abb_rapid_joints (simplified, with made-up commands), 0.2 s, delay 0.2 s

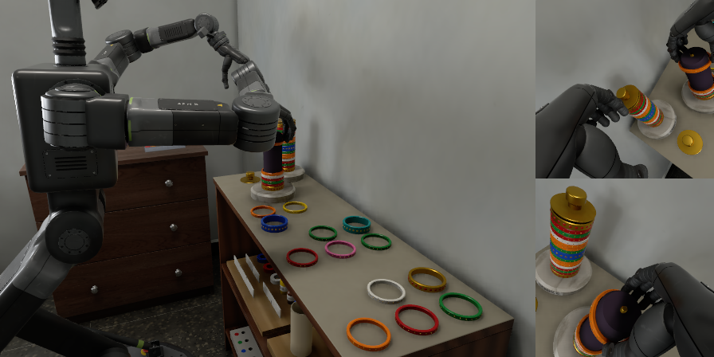R joints 87 7 -76 88 -128 80 -106, 529 109 194, -3 19 -98, 99 14 0, 64, tips 15 7 124, 21 87 125, 4 85 125, -13 80 122, -28 82 109. L joints 145 65 -124 97 113 -65 -3, 485 332 332, 0 0 -100, -86 51 0, 67, tips 15 -6 124, 21 -88 125, 4 -88 125, -13 -88 121, -27 -90 108. Torso joints 270. Base. Camera 119 -982 475, 32 89 -34, 94 -34 -1
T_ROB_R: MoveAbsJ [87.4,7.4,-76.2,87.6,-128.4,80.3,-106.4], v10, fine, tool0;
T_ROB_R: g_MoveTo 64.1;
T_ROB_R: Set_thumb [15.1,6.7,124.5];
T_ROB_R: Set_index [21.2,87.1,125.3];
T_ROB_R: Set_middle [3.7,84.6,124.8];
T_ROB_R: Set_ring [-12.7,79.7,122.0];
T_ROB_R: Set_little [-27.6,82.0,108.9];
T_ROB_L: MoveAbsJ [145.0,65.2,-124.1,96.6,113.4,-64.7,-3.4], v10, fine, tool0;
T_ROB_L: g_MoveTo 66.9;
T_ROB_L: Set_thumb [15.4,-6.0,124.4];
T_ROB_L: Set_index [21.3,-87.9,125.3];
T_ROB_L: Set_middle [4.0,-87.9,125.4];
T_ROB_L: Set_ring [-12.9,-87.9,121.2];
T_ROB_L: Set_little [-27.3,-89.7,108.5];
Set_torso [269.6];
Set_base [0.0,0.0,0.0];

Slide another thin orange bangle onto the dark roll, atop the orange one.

T_ROB_R: MoveAbsJ [75.9,15.9,-71.0,93.8,-131.0,64.4,-102.0], v300, fine, tool0;
T_ROB_R: g_MoveTo 48.7;
T_ROB_R: Set_thumb [15.9,22.1,123.6];
T_ROB_R: Set_index [20.6,76.1,125.1];
T_ROB_R: Set_middle [4.5,79.8,124.3];
T_ROB_R: Set_ring [-12.7,79.5,122.0];
T_ROB_R: Set_little [-27.2,82.1,108.8];
T_ROB_L: MoveAbsJ [145.0,65.3,-124.1,96.5,113.4,-64.7,-3.5], v10, fine, tool0;
T_ROB_L: g_MoveTo 67.2;
T_ROB_L: Set_thumb [15.4,-6.2,124.4];
T_ROB_L: Set_index [21.6,-87.9,125.3];
T_ROB_L: Set_middle [4.0,-88.0,125.4];
T_ROB_L: Set_ring [-12.9,-88.1,121.2];
T_ROB_L: Set_little [-27.2,-89.7,108.5];
Set_base [0.0,-0.2,0.0];
